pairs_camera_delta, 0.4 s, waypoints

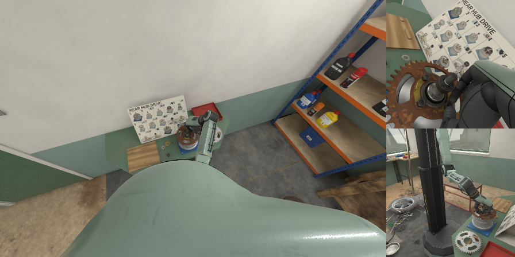R -9 16 994, 0 53 85, -84 -46 29, 0, tips 22 41 129, 24 68 131, 8 53 82, -14 50 73. Base. Head -14 58. Camera 993, 0 -54 -84

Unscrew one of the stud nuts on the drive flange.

position x=-2 y=+0 z=+0 rotation rx=-0.1 ry=-9.0 rz=-13.3 grip=-1 thumb thumb_x=+1 thumb_y=+9 thumb_z=-4 index index_x=+1 index_y=-8 index_z=-4 middle middle_x=+0 middle_y=+1 middle_z=-3 ring ring_x=+0 ring_y=+1 ring_z=-3
